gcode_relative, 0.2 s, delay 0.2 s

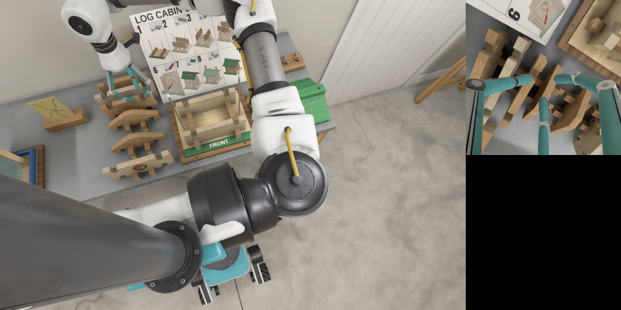R 530 66 124, -1 -1 -100, -100 2 1, 39, tips 0 -27 199, 22 13 200, -22 13 200. Base. Camera -38 -97 792, 35 -9 -93, -32 -95 -3

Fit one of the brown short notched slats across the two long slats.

G91 G1 X1.8 Y6.4 Z-1.2 A0.0 B0.0 C0.0 S39.5
